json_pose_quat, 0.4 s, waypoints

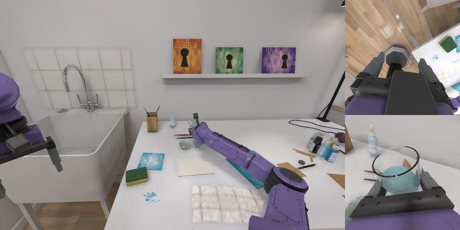R 534 -738 108, 63 -71 -32, -56 -70 44, 78. L 539 -18 255, 0 0 -100, 0 -100 0, 94. Camera 114 -68 533, 63 -67 -40, -73 -68 0
{"right": {"position": [0.534, -0.738, 0.108], "rotation": [0.360, 0.799, -0.147, 0.459], "gripper": 0.078}, "left": {"position": [0.539, -0.018, 0.255], "rotation": [0.000, -1.000, 0.000, 0.001], "gripper": 0.094}}

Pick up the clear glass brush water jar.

{"right": {"position": [0.423, -0.870, 0.094], "rotation": [0.475, 0.784, -0.154, 0.369], "gripper": 0.060}, "left": {"position": [0.539, -0.017, 0.255], "rotation": [0.000, -1.000, 0.000, 0.000]}}
